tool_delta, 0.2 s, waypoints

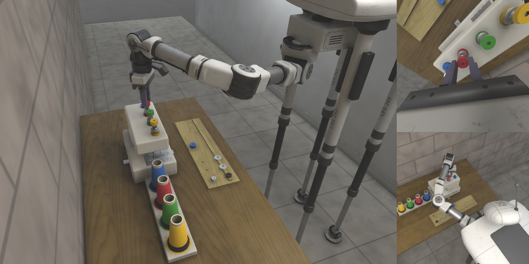R -191 532 941, 0 100 0, -16 0 -99, 26. Base. Camera 775, 0 58 81, 100 0 0

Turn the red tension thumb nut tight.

R500500501500500479507 B500500500
